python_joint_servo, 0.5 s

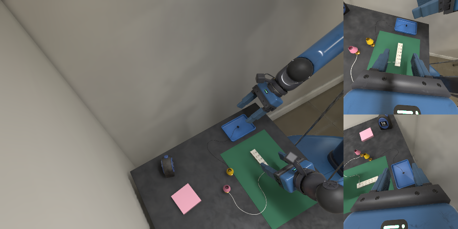R joints -8 -29 105 158 29 29, 404 -208 103, 76 -7 -64, -10 -100 -1, 60. L joints -10 -2 82 51 -71 93, 423 -9 96, 9 -76 -64, -99 -11 0, 60. Torso joints 831. Camera 718 204 911, -7 -55 -83, -91 38 -17
right.servo_j([-0.148, -0.505, 1.831, 2.755, 0.501, 0.508])
right.gripper.move(0.060)
left.servo_j([-0.169, -0.043, 1.438, 0.893, -1.241, 1.616])
left.gripper.move(0.060)
torso.move(0.831)

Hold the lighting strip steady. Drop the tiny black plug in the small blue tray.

right.servo_j([-0.196, -0.593, 1.965, 2.718, 0.560, 0.561])
left.servo_j([-0.096, -0.076, 1.561, 0.880, -1.356, 1.640])
